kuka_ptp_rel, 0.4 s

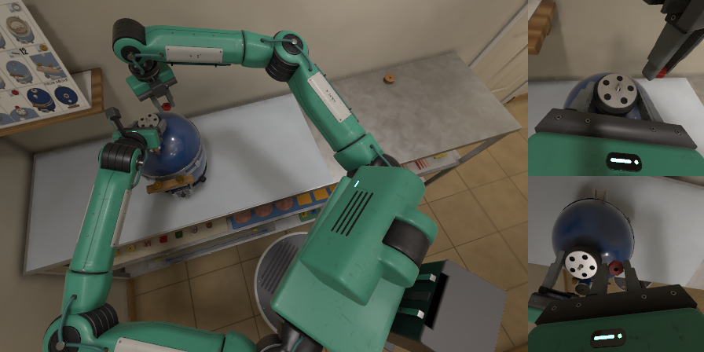R joints 112 20 -91 64 -74 104 -114, 693 -122 358, 0 0 -100, -34 -94 0, 27. L joints 93 26 -80 91 -102 43 -163, 720 -57 319, 52 -69 -51, -80 -59 -1, 73. Torso joints 580. Base. Camera 173 135 940, 23 -34 -91, -84 -54 -1

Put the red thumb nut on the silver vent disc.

R: PTP_REL {A1 -0.26, A2 -11.53, A3 0.34, A4 -17.37, A5 -1.46, A6 1.58, A7 -12.08}
R: GRIP(0.0)
L: PTP_REL {A1 0.04, A2 -0.04, A3 -0.01, A4 0.05, A5 -0.08, A6 0.04, A7 0.11}
L: GRIP(62.6)
